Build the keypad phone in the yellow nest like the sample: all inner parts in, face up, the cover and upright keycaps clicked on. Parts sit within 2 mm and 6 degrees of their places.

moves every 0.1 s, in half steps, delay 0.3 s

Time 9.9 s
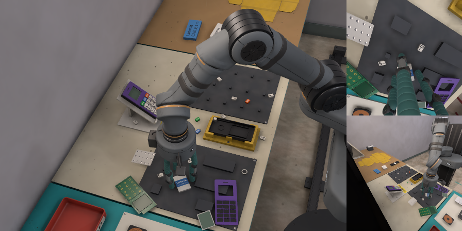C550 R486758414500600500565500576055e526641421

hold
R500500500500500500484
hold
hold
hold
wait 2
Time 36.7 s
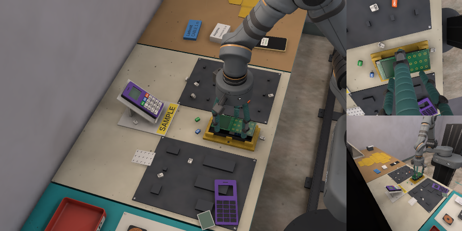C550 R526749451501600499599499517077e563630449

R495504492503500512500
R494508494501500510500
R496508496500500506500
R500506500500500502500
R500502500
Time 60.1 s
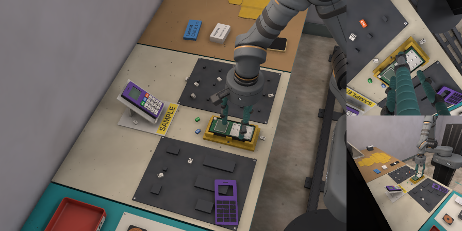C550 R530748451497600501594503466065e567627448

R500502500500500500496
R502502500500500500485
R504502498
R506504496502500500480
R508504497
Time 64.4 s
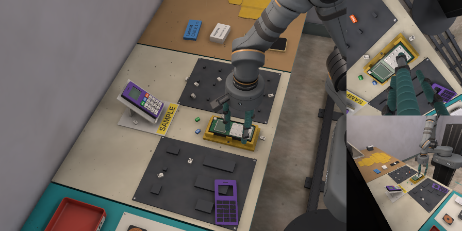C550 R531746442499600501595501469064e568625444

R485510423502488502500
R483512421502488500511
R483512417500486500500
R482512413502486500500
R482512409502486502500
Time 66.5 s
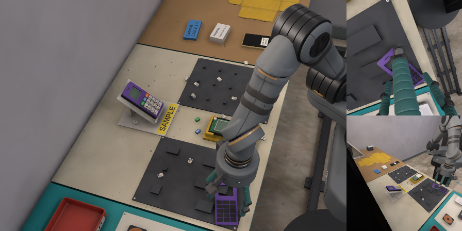C550 R521755395497600506600504495096e550633411

R500502500500500500482
hold
hold
hold
hold
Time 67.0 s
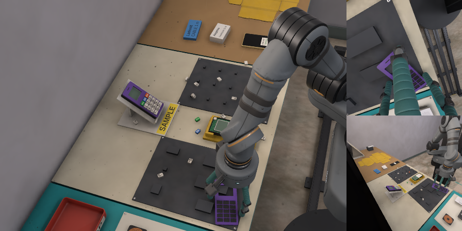C550 R521758396497600506600504496096e549634411

hold
R500498500
R500492500
R502486504500496500500
R501478518500488500500
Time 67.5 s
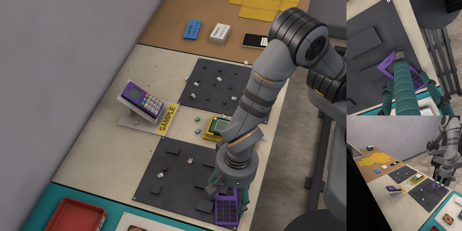C550 R521758396497600506600504495083e549634411

R502476538500478498500
R504480562500466496500
R503486580500456496500
R502488586500450496500
R504488588500448496500
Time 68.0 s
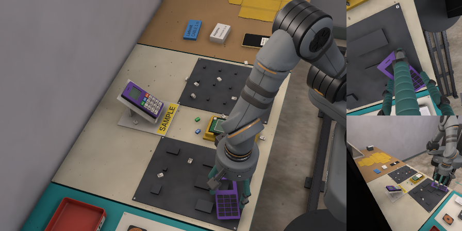C550 R521753400497600505600503505083e552631415

R504490588500448496500
R504490590500448498500
R504490590500448498500
R504490588500448498500
R504494588500448498500
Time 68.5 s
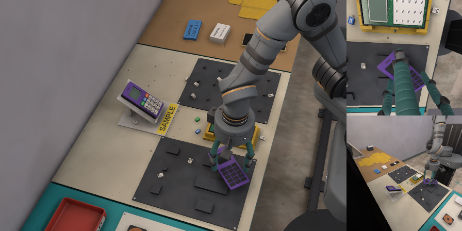C550 R522750423498600503588500548083e556628431

R504496588500448498500
R504500584500452498500
R503504574500456498500
R503508552500468498500
R500508528502482500500
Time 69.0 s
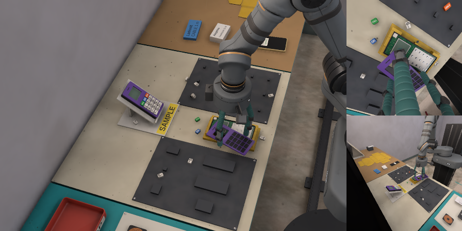C550 R523748444499600500560500580083e560628445

R501504512502492500500
hold
R500500500
hold
hold
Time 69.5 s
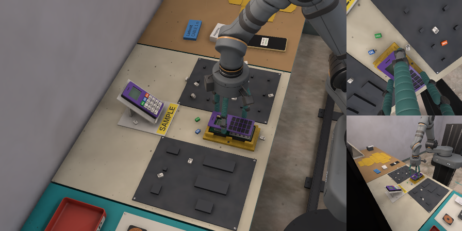C550 R524750459500600500534500594083e560630452

hold
R500502496
R501504492498500498500
R501508488
R501510490
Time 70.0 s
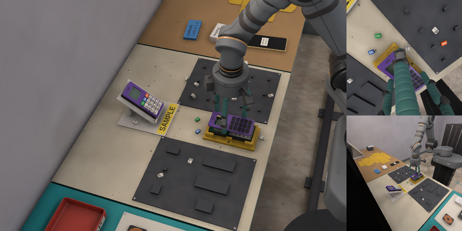C550 R524750459500600500534500594083e560630452

R503508492
R502504496
R500502498
hold
hold
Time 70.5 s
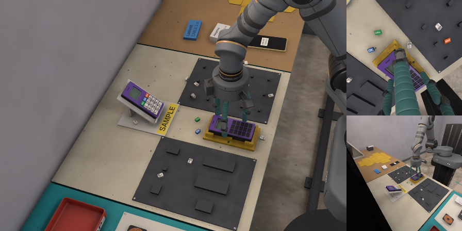C550 R524751456501600499534501594083e558630451

hold
hold
R500502500500502498500
hold
R500504500
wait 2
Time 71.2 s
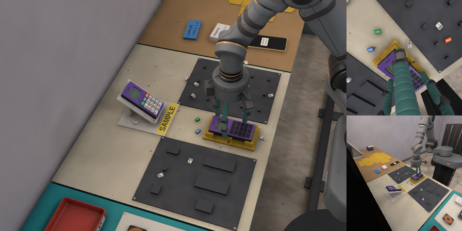C550 R524752456502600499534501594083e558631451

R500510500500500500500
R500518500
R500524500
R500530500
R500530500
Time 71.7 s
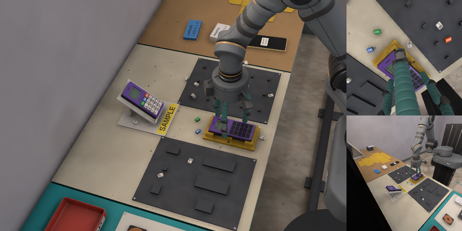C550 R524752456502600498534501594083e557631451

hold
hold
R500516500
R500502500
R500500500
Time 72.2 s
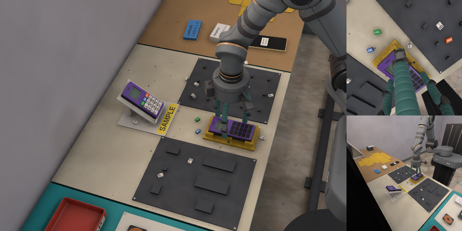C550 R524753456501600499534501594083e557631451

R500502500498500500510
hold
hold
hold
R500498500
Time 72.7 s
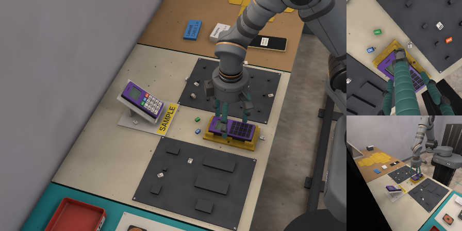C550 R524752456501600499534501594085e558631451

R500492500
R500486500502500500500
R500484500502500502500
R500484500502500502500
R500488502502500502500
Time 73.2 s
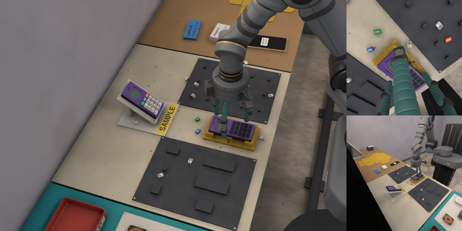C550 R524751456501600498535501594093e558631451

hold
hold
hold
R500500498500496500494
R498500498500490500483
R496500498500484500500
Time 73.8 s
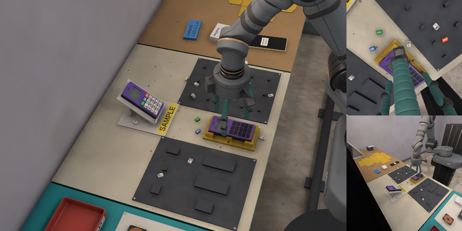C550 R524749456500600500535500594093e561629450

R496500498500478500477
R496500496500476498500
R496500496500476498482
R496500496500478500500
R496500498500478500481
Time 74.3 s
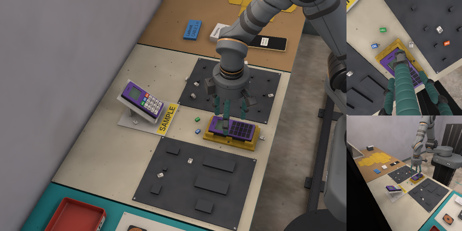C550 R524748456500600500524500597071e561629450

R496498498500476500500
R496498496500476500484
R496500496500476500500
R496500496500478500485
R496504498500482500500
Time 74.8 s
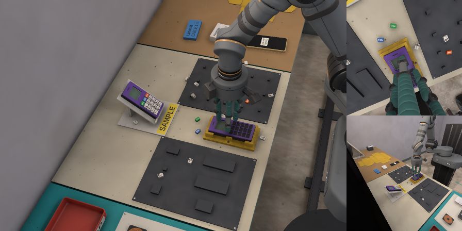C550 R523748455501600500504500600042e560629449

R498510498500486500500
R500512500
R500512500
R500514500
R500518500
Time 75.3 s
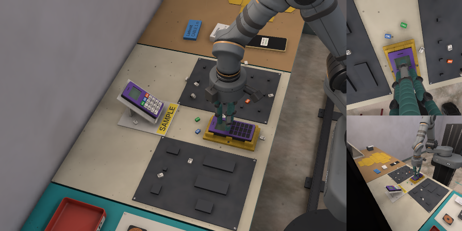C550 R522749454500600500483500599024e558630449

R500524500
R500532500
hold
hold
hold
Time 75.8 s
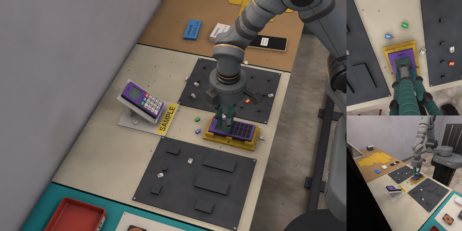C550 R522751454500600500482500598024e557631449

R500514500
R500496500
R500484500500500500500
R502474500500500500507
R502478500
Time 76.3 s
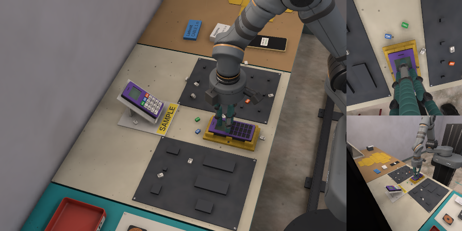C550 R522751454501600500483500598024e557631449

R498490500500500500517
R498494500
R500492500500500500513
R500492500
R500496500
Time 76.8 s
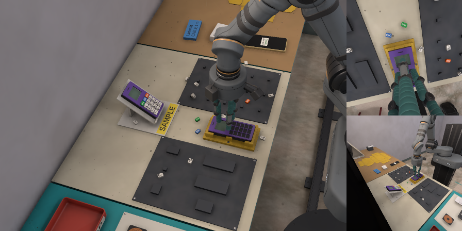C550 R522747454501600500482501598035e559629449

R500498500
hold
R500500500
hold
R498500500
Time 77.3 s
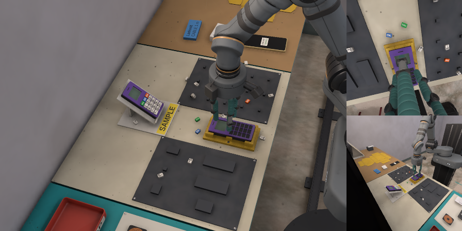C550 R522745454501600500482501598048e561628449

R494496500502498500500
R486494501506492500497
R464496502516480499500
R442500502526468496495e454518467
R424506501535460492500
R416510502539456491497
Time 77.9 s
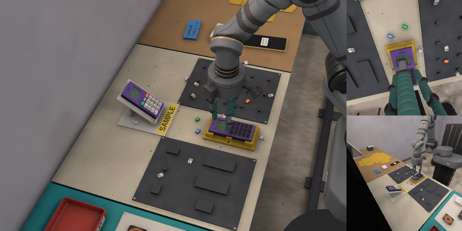C550 R520744454501600501480499598046e560628448

R412510502541456487500
R410510502541456485497
R410510502541456481500
R412510504541456479497
R412510504540458475500
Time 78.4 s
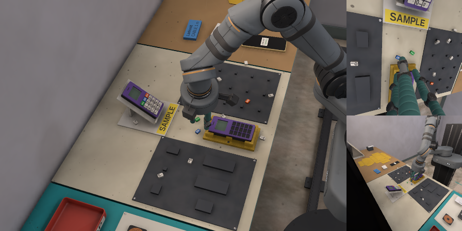C550 R501746455503595531446475581039e542636436

R412508502540462473500
R412508502542464469500
R412508502542464467500
R414508502540468465500
R420506503536472466500
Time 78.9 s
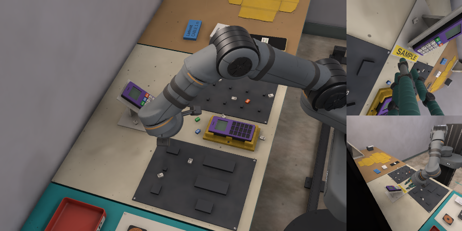C550 R477748456505577563415469543032e518653418

R438506502530478472500
R458504501521486481500
R480502501511492491500
hold
hold
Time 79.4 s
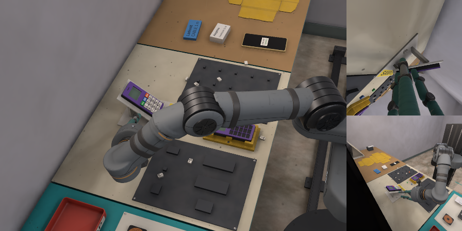C550 R456750457505551586401490512032e501679402

hold
R498502506500500500493
R497506510500500500482
R497510516
R497510518500500500478
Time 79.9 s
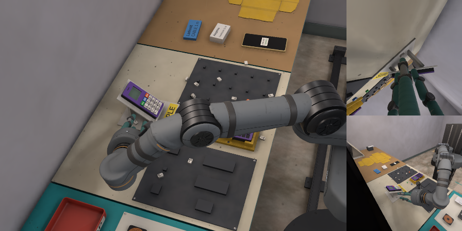C550 R454750457504547588401493508032e500684400

R497510520
R495510520500500500486
R497510522
R499510520
R499508520
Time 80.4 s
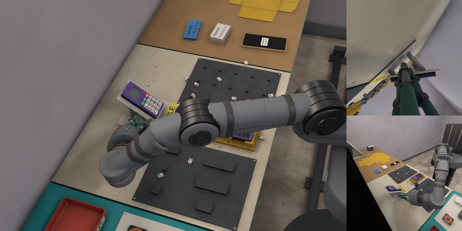C550 R453752460505547588401494509009e499686403

R497506518
R497508512
R500508506
R500508502
hold
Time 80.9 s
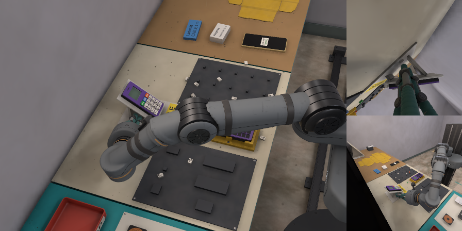C550 R452755466505547588401494509002e499689406

R500508502500500500500
hold
R500506496
R501506490
R501506482
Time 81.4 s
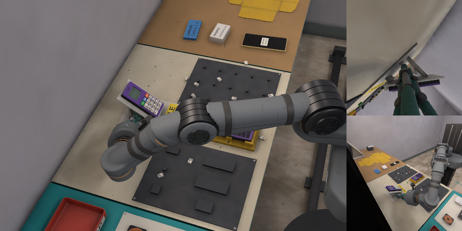C550 R452756467504547588401493509002e499690406

R502508476
R500508476
R499508478
R499510480
R501512482
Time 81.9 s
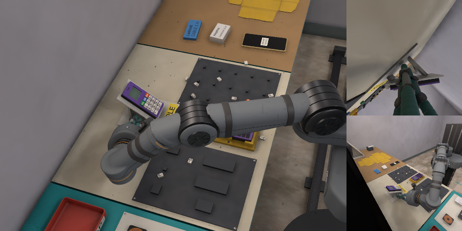C550 R452756464504546589401493509002e499690405

R501514482
R501516480
R503516478
R503510484
R501504482
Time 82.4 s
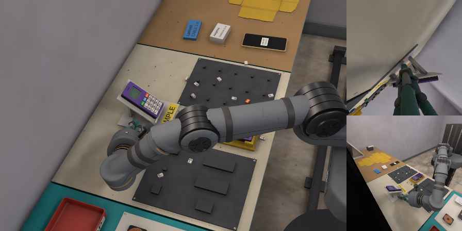C550 R452756461504546589401492508002e499691402

R501500480
R501500480
R501500486
R500500494
hold
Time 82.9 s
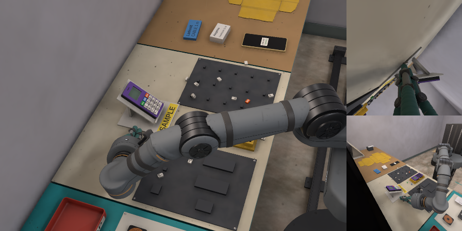C550 R453758455504547588401493509002e499692398

R500494498
R500486498500500500510
R500482496
R502480494500500500521
R505476490
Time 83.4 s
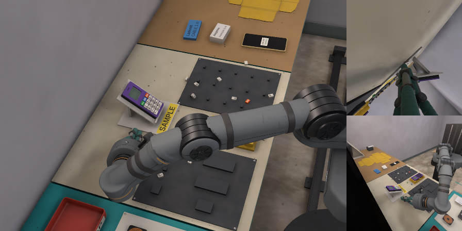C550 R453757453504547588401493509002e499692397

R505476490500500500516
R505480490
R505486492
R502492496
hold
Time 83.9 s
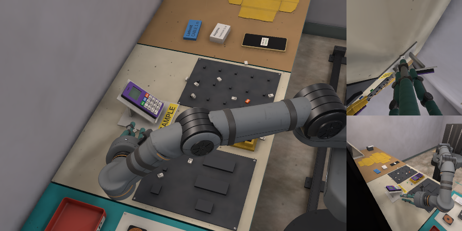C550 R453752451504547588401493508028e499686396

hold
hold
R498496500498500502500
R498494502494502504500
R498494506482504507500
R495500510471504512496e515450547
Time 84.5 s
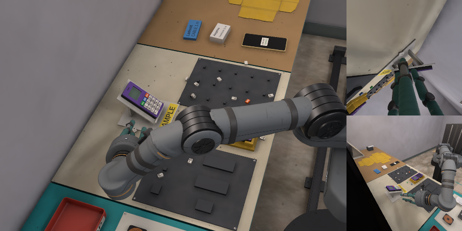C550 R454750450504547588401493508032e500684395

R495506514463506518500
R495512516457508517494
R493512514455508517500
R493510512453508517500
R495510512453510517500
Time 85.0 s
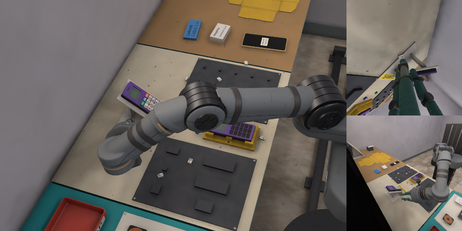C550 R453750452501566575402485515027e502674404

R493510514453512515500
R493510512455512513500
R493510512457510511500
R493506510465508510500
R495504508476506506500
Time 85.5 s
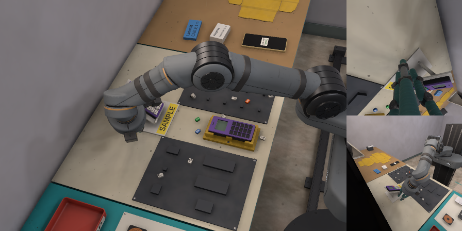C550 R451752455495591542407480531025e508663423

R498502502488502503500
hold
hold
hold
R498502500
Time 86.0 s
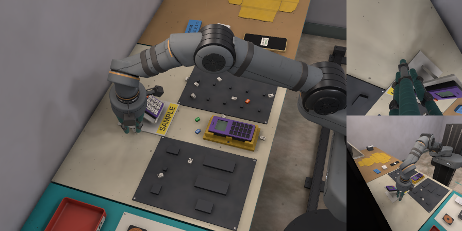C550 R450754457491597521410483541025e511661435

R496502498498498498500
R496506498
R498512502500500500500
R498518504
R498518504
R498514504
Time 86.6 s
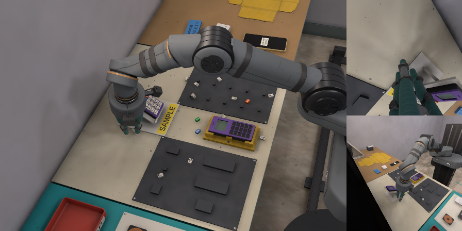C550 R449754456492598520410484540025e510662435

R500508502
R502504502
R502500502
R502500502
R502500500500500500490
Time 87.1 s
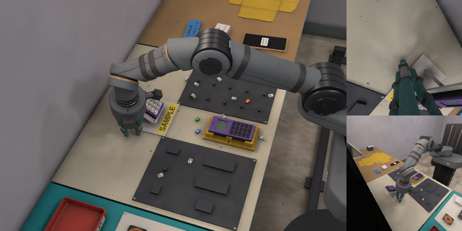C550 R449758457492597521410484540025e509664436

hold
hold
hold
hold
hold
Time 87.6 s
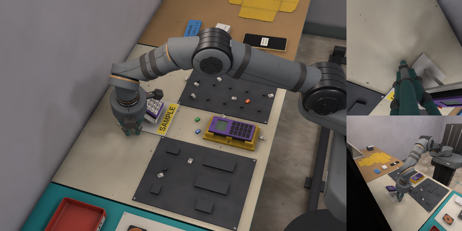C550 R449758458491597521410484540020e510664436

R500498500
R500492500
R500484500
R504474500500504500500
R510466499498512502500
R526470496494534504500
R545480493490558505500
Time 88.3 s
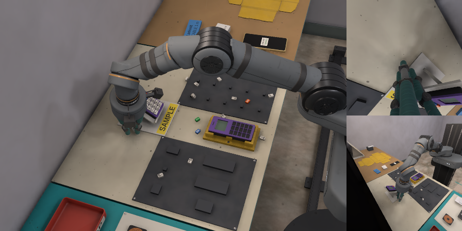C550 R449756458491597521410484540019e510663436

R559490492489576507500
R567494488489586507500
R569496488490590505500
R569498488490590505500e533476514
R569498488490592503500
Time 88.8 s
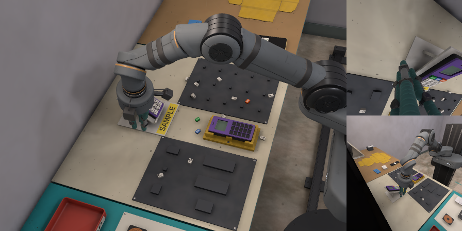C550 R458750456494598518433483573019e516654437

R571496489492592503500
R569496488494592502500
R567498488496592500500
R567498490498592498500
R567496488498592498500
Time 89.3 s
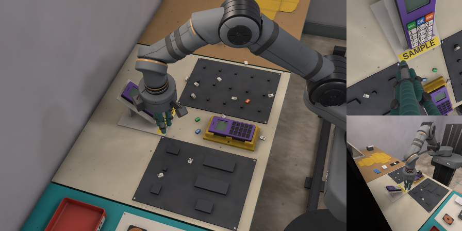C550 R477749453502599512511488599019e526645440

R569496488500592498500
R571496489500592496500
R569496488502592494500
R569496488505592492500
R567498488507590492500
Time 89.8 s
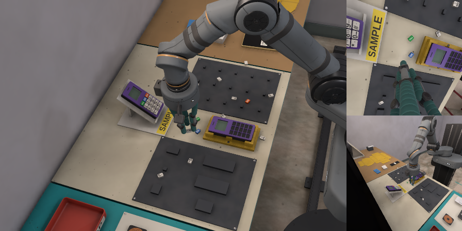C550 R495748450509599505582489556019e534638441

R567498488507590492500
R569496488509592491500
R569496490509592489500
R569498488511590487500
R569500488513588485500
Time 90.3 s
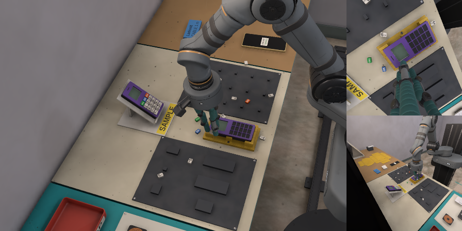C550 R513747447516599499596484476019e542632442

R565502490513586485500
R559504492513578487500
R543504493509556491500
R526504496507534492500e508502507
R510504499
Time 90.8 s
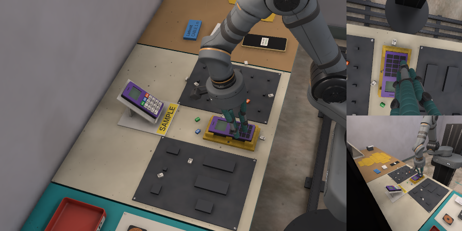C550 R531747444524597493544482412019e549628443

R502502500500504498500
hold
hold
R500502500
R498506500500500502500
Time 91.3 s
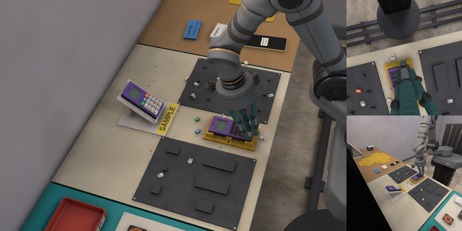C550 R538748443527596490515486402019e550628445

R498508500500500504500
R498510502
hold
R500504500
hold
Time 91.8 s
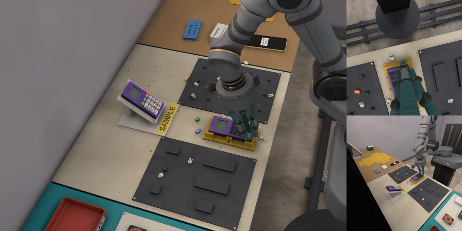C550 R538749443526596490515486402019e550628445

R500500500502498500510
R500502500502498500506
R500502500500500500500
R500500500
R500498500
